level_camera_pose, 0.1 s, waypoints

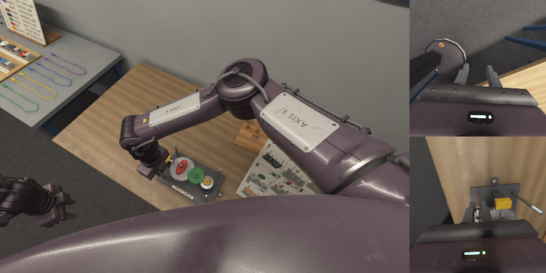R -172 675 232, 0 100 0, 49 0 87, 15. L -448 654 90, 0 100 0, -48 0 88, 41. Base. Head -10 60. Camera 1615, 0 87 50, 100 0 0
R457669308500600500549500587015 L388664273500600500452500588041 B500500500 E500500

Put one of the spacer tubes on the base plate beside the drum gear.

R457669308500600500549500587023 L388664272500600500453500588041
